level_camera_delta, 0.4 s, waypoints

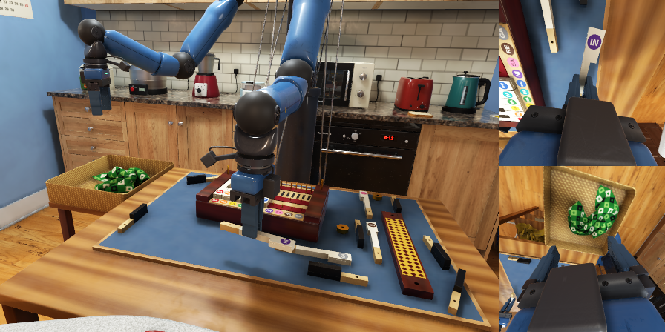R -465 174 1001, 0 100 0, -15 0 99, 94. L 15 315 529, 0 100 0, -43 0 -90, 11. Base. Camera 401, 1 33 94, 100 -3 0

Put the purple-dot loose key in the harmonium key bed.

R500499501500500500500 L533478591501573499495 B499500500
